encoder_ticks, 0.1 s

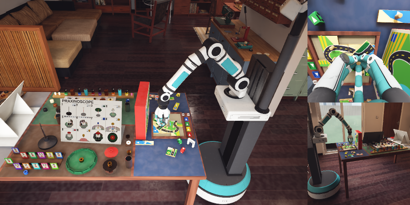R joints -13 38 104 0 37 66, 581 123 865, 2 1 -100, 60 -80 0, 6, tips 0 -11 146, 10 -3 146, 6 8 146, -7 9 146, -11 -4 146. Torso joints 689. Base. Camera 680 1213 1880, -3 -80 -60, -100 2 2
1899,2481,3227,2053,2472,2800,6,0,-11,146,10,-3,146,6,8,146,-7,9,146,-11,-4,146,689,0,0,2048

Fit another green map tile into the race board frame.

1974,2470,3247,2050,2463,2563,0,0,0,139,-7,2,135,-4,-7,134,4,-5,135,7,2,134,689,0,0,2048
